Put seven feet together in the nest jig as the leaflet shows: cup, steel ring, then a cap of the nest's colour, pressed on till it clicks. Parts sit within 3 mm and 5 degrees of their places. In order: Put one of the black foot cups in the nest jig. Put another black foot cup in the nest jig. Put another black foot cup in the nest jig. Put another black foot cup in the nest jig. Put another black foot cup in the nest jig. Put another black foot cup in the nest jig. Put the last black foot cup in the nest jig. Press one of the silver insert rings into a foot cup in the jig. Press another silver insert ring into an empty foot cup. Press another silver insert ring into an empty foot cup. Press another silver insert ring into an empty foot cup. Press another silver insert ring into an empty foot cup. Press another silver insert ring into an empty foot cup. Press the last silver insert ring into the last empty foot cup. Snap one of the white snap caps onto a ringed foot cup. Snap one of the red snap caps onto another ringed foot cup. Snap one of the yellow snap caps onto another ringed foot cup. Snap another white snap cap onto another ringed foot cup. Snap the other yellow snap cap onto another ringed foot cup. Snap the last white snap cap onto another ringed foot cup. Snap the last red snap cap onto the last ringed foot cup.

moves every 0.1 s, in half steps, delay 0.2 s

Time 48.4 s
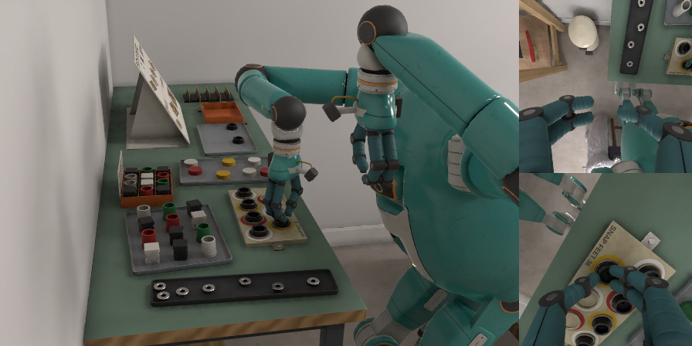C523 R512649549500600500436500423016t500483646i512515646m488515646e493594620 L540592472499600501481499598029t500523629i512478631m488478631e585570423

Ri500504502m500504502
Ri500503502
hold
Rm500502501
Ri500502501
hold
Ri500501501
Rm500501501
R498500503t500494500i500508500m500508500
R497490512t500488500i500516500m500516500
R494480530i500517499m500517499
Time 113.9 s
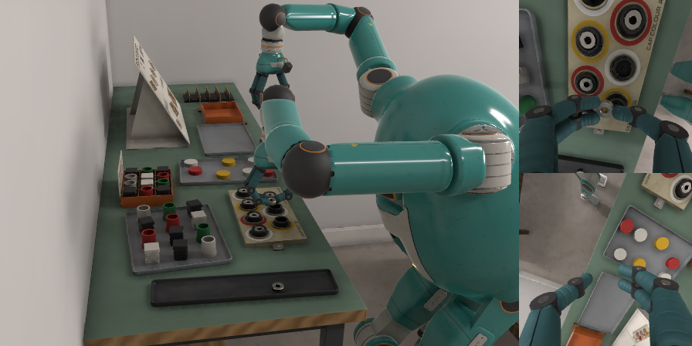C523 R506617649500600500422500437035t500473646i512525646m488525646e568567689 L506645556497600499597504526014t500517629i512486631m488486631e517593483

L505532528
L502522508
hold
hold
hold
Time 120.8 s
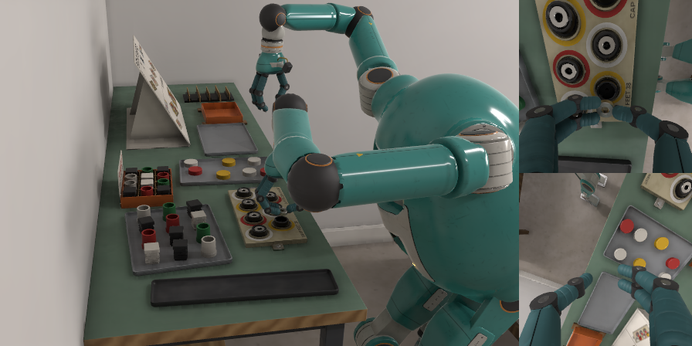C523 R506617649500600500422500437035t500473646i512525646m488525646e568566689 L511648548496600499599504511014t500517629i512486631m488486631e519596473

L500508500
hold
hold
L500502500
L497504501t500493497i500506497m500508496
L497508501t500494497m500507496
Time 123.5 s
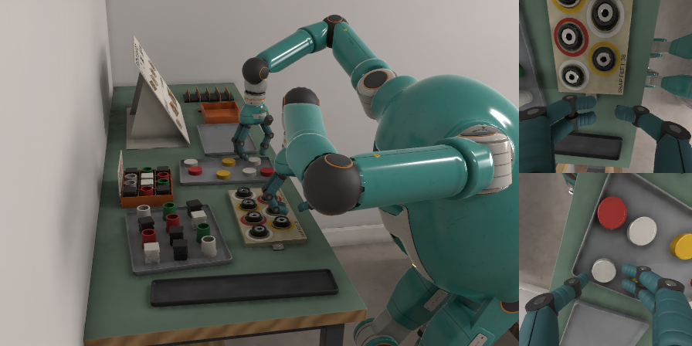C523 R495651643500600500419500441046t500468646i512531646m488531646e552573688 L517638529496600500598504520022t500520629i512481631m488481631e530590452

L533476400498488499500
L534476402499488497500e597472423
L534476402499488497500
L532476401501488498500
L532476401499488497500
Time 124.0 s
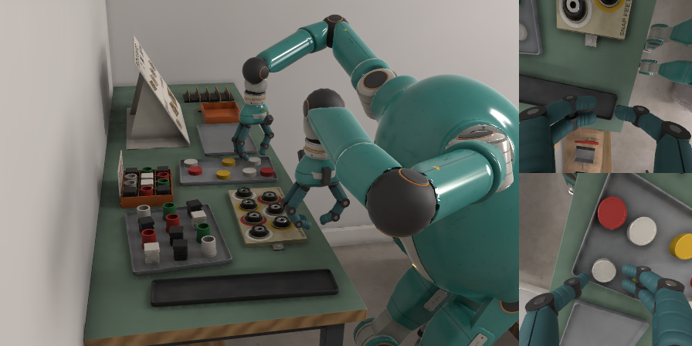C523 R495650643500600500419500441046t500468646i512531646m488531646e552572688 L526632502497600499595503531022t500520629i512481631m488481631e555584430

L532474401499488497500
L534476402499488497500
L534476402501486498500
L532476401501486498500
L532474401500488500500
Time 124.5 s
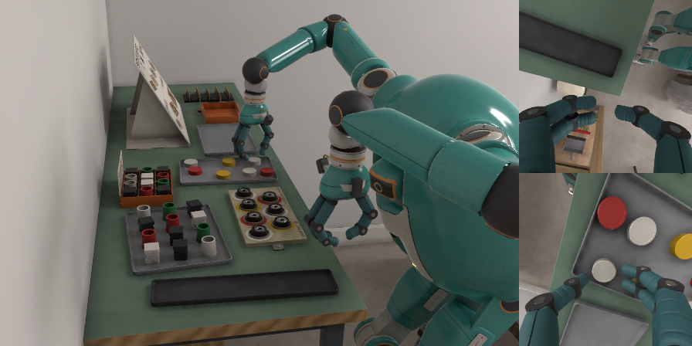C523 R495651643500600500419500441046t500468646i512531646m488531646e552572688 L535625475499600500591501541022t500520629i512481631m488481631e590575421

L532476401498488499500e601468522
L532476406498488499500e584478522
L528478411499490497500
L522482431500494500500
L517490453
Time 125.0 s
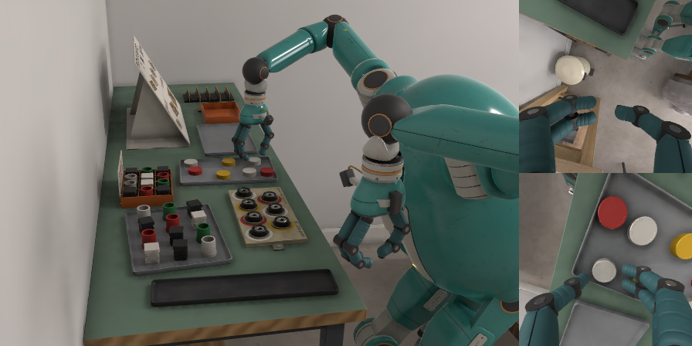C523 R495651643500600500419500441046t500468646i512531646m488531646e552573688 L543619449499600500586500552022t500520629i512481631m488481631e616567426

L508494477
hold
hold
hold
R504506501
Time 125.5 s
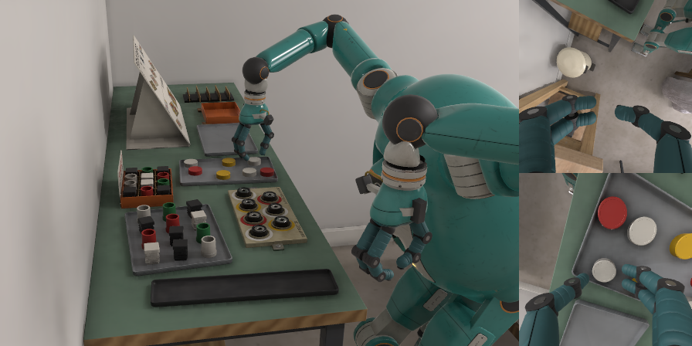C523 R495651643500600500419500441046t500468646i512531646m488531646e552573688 L546617440499600500585501553022t500520629i512481631m488481631e620565428

R507514500
R506520502
R502520501
R500514500
hold
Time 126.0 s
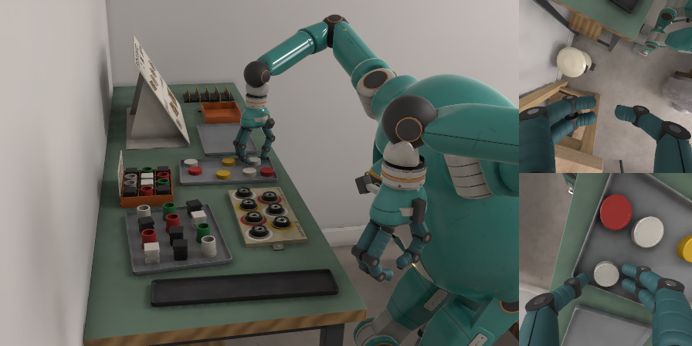C523 R496654643500600500419500441046t500468646i512531646m488531646e551573688 L546617440499600500585501553022t500520629i512481631m488481631e620565428

hold
R501502498t500504500i500496500m500496500
Rt500512500i500488500m500488500
R501502498
Rt500506498i500496499m500497499
Rt500512495i500492497m500493497
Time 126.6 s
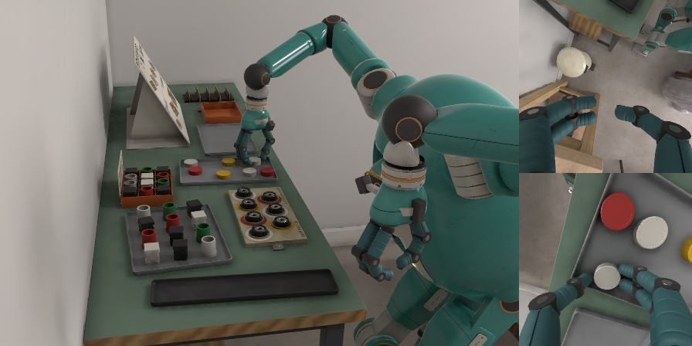C523 R497655643500600500419500441032t500475646i512524647m488523647e551573688 L546617440499600500585501553022t500520629i512481631m488481631e620565428

R498502499500502500500t500520492i500486495m500486495
Rt500520492i500484495m500485495
R500500500m500484495
Rt500519493i500484495
R500496500
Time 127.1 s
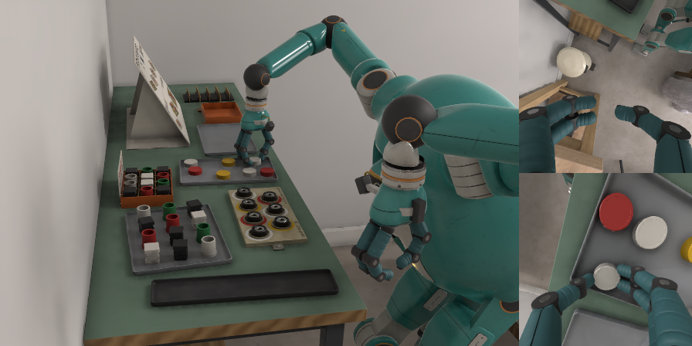C523 R496655642500600500419500442028t500477644i512523646m488523646e551573688 L546617440499600500585501553022t500520629i512481631m488481631e620565428

R499482497
R501466488500498500500
R504456462499496502500
R505456431498494503500
R504468408498492503500
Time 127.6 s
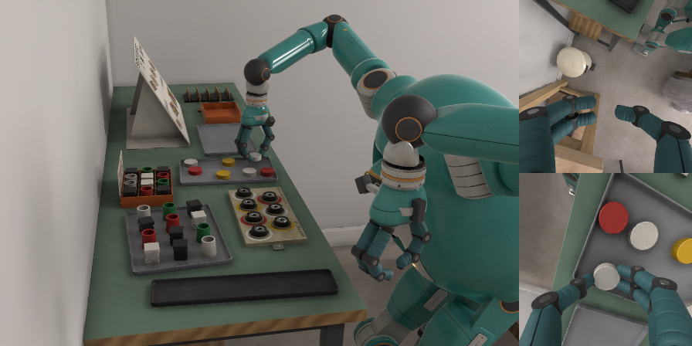C523 R497649639499600500420499441028t500477644i512523646m488523646e551573688 L546617440499600500585501553022t500520629i512481631m488481631e620565428

R504482397496490502500
R505492392496490502500
R505498392496490502500e411530457
R505500392498492503500
R505500392498492503500
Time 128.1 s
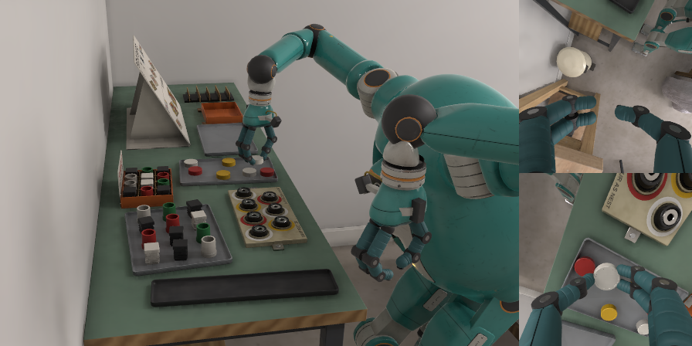C523 R498644612496600497425495434028t500477644i512523646m488523646e532580681 L546617440500600500585501553022t500520629i512481631m488481631e620565428

R506500391496490502500
R506500394496490502500
R506500394495492504500
R506502394495492504500e434518408
R506500394496490502500e442510403
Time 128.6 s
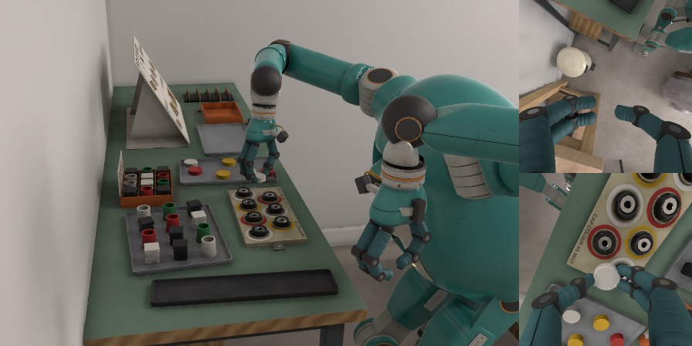C523 R499644584494600494431491428028t500477644i512523646m488523646e509588661 L546617440500600500585501553022t500520629i512481631m488481631e620566428

R504500394496490502500
R504500394495490504500
R505502395495492504500
R506504398496492502500i500483495
R506508405496492502500
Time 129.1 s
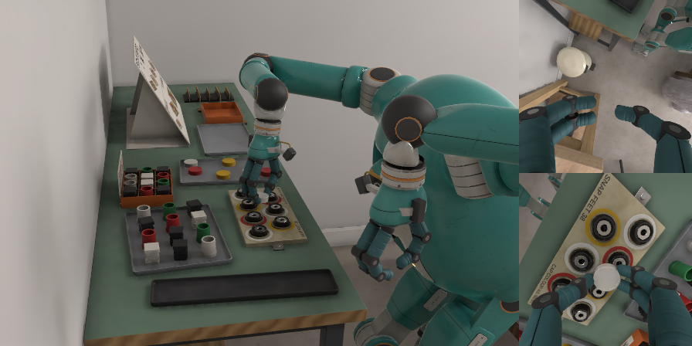C523 R500644555492599490437487423028t500478644i512523646m488522646e496591634 L546617440500600500585501553022t500520629i512481631m488481631e620565428

R503516430498494503500
R503518459
R499512483
hold
hold
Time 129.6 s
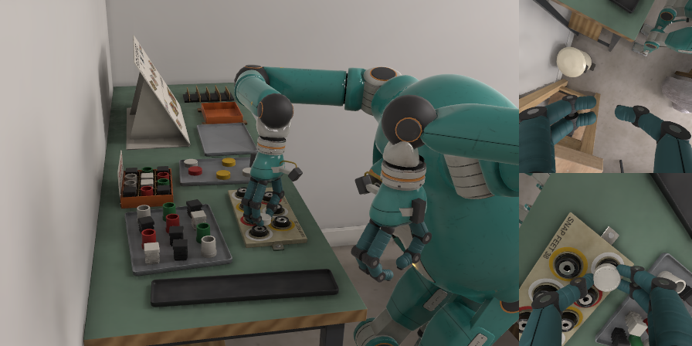C523 R501647539491599489440486421028t500478644i512523646m488522646e493594619 L546617440499600500585501553022t500520629i512481631m488481631e620565428

hold
R500506500
R498514499
R496512495e499500497
R494504491
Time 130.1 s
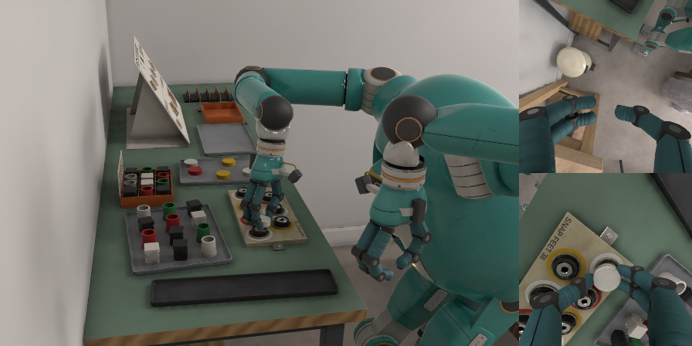C523 R500649539491599488440485421028t500478644i512523646m488522646e493595619 L546617440499600500585501553022t500520629i512481631m488481631e620565428

R494500491506500494500
R496502495511500491500
R497504498515500488500
R497506498515500488500
R500508500
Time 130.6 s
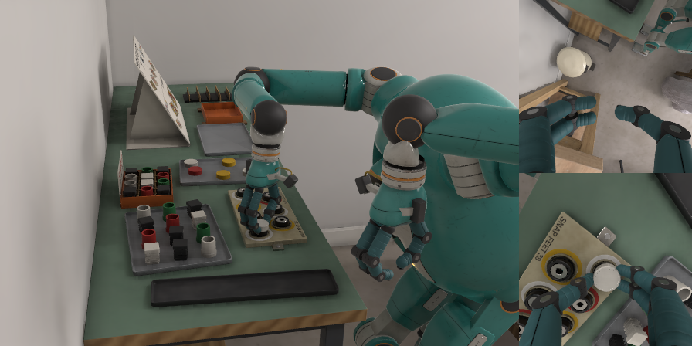C523 R499650537497600495440494420028t500478644i512523646m488522646e493594614 L546617440499600500585501553022t500520629i512481631m488481631e620566428

R503510502
R502516504
R501520503t500518494i500483494
R501520503503500499500
hold
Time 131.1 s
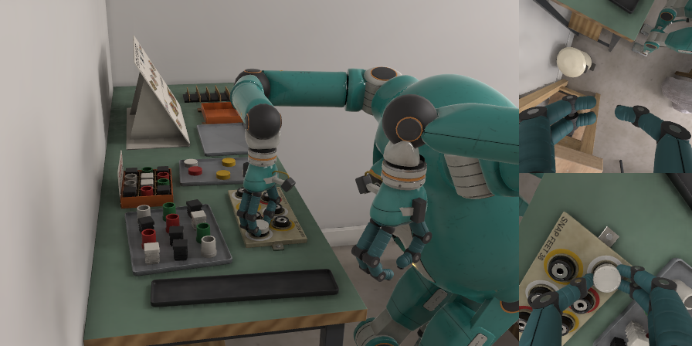C523 R499651537499600499440499420028t500478644i512523646m488522645e493595612 L546617440499600500585501553022t500520629i512481631m488481631e620565428

R501508503
R501502503
R501502503
hold
hold
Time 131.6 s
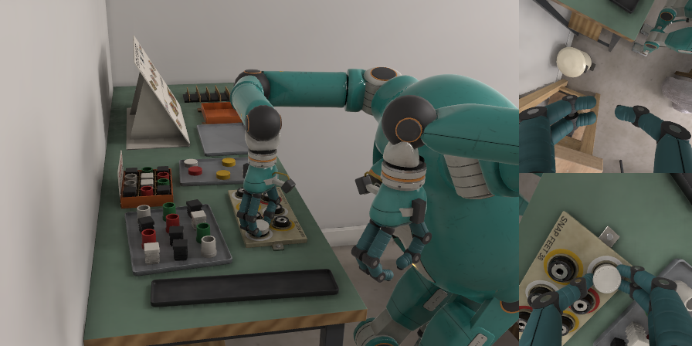C523 R499651537500600500440500420028t500477645i512523646m488522645e493595611 L546617440500600500585500553022t500520629i512481631m488481631e620566428

Rt500509497i500491497m500493498 L500500500
Rt500500499i500499500m500499500
Rt500499500i500501500m500501500
R501500503t500498500i500502500m500502500
R499496502t500497500i500503500m500503500
R500492500
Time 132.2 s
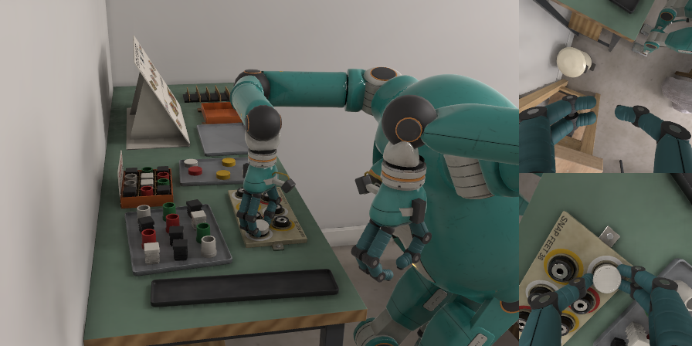C523 R499652537500600500440500420031t500476645i512525647m488524646e493595612 L546617440499600500585501553022t500520629i512481631m488481631e620566428

R500490500
R500488500t500498501i500501500
R499484502i500501500m500502501
R498482503t500498501
hold
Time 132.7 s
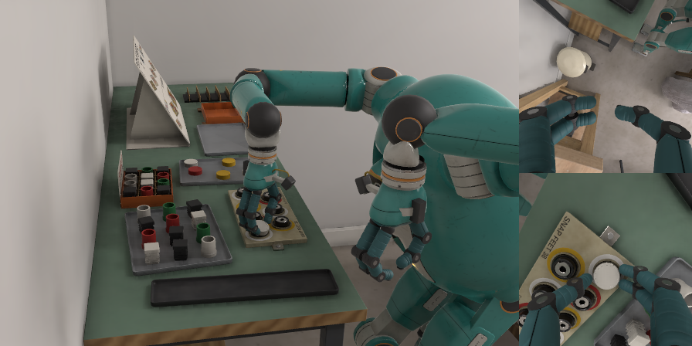C523 R499649538500600500440500420037t500472645i512527647m488526646e493594612 L546617440499600500585501553022t500520629i512481631m488481631e620566428

hold
hold
R501502498t500509500i500492500m500492500
R499502497t500512500i500488500m500488500
R499502497t500513500i500488500m500488500
Rt500502500i500499500m500499500
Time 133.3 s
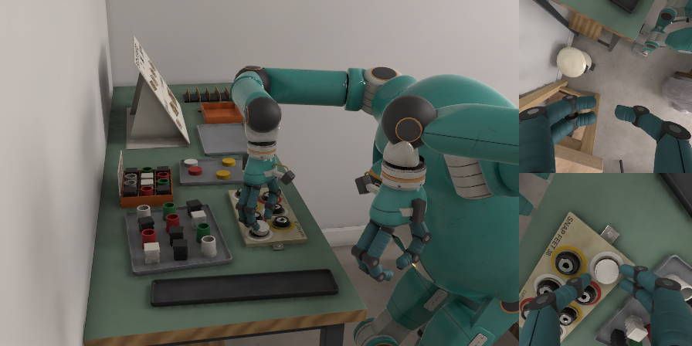C523 R499647538500600500440500420032t500475646i512524647m488524647e493593612 L546617440499600500585501553022t500520629i512481631m488481631e620566428

Rt500503498i500499499m500498499
Rt500504498i500498499m500497499
Rt500505498i500496499m500495499
hold
Rt500503499i500499500m500497499
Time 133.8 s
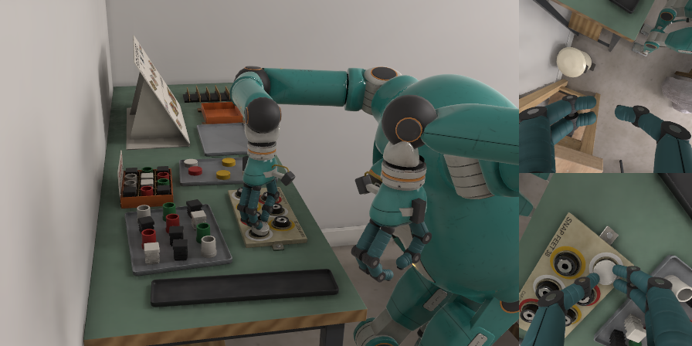C523 R499647538500600500440500420017t500484645i512517646m488518646e493593612 L546617440499600500585501553022t500520629i512481631m488481631e620566428

Rt500502500
R500504500
R500508500
R500516500t500503499m500497499
R500522500i500499500
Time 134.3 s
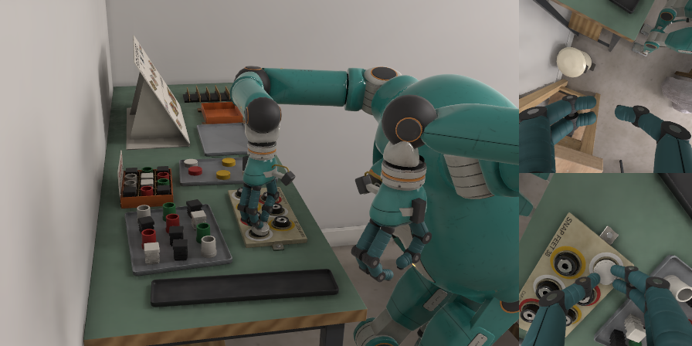C523 R499647538500600500440500420015t500484645i512515646m488518646e493593612 L546617440499600500585501553022t500520629i512481631m488481631e620565428

R500524500
R500522500
R500512500
R500504500
R500502500
hold
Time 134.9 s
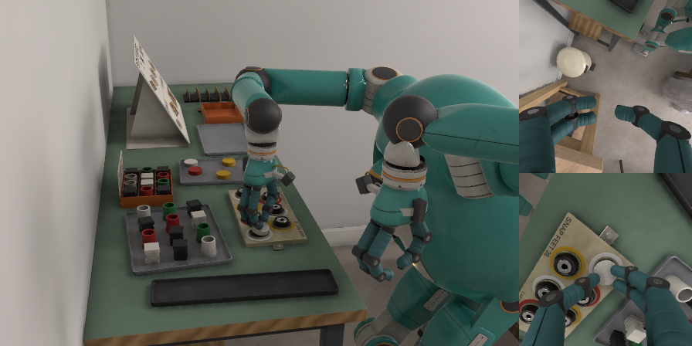C523 R499648538500600500440500420015t500484644i512515646m488518646e493593612 L546617440500600500585500553022t500520629i512481631m488481631e620566428

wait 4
R499506502
R499510502
R500520500
R500530500
R499532502
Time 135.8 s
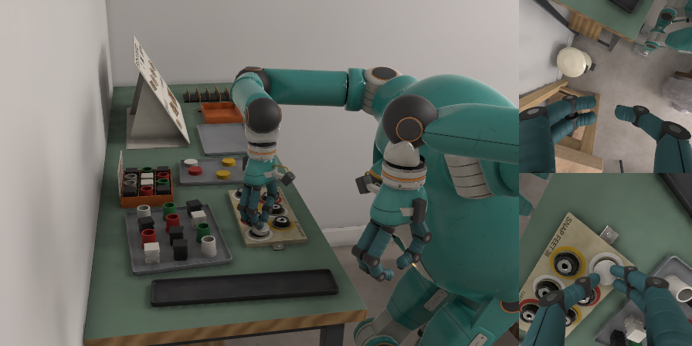C523 R499648538499600500440499420015t500484644i512514645m488518646e493594612 L546617440499600500585501553022t500520629i512481631m488481631e620565428

R499530502
R499518502t500505499i500499500m500495499
R500502500
R500500500t500507498i500499500m500494499
hold
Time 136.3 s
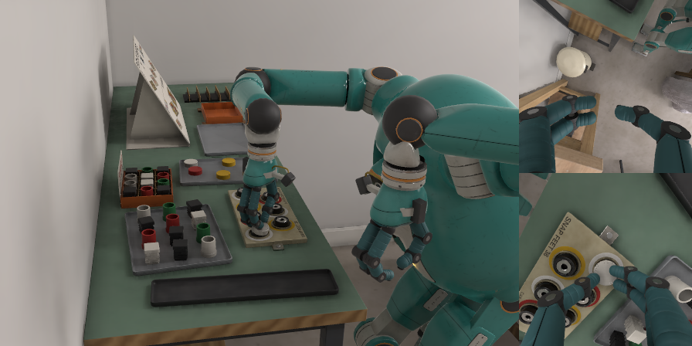C523 R499648538500600500440500420015t500484644i512513645m488518646e493594612 L546617440500600500585500553022t500520629i512481631m488481631e620566428

hold
hold
R503500499502500504500e501488491
R504498498505500511500t500501499i500504501m500498499
R507496497509500516500t500491501i500511502m500505500
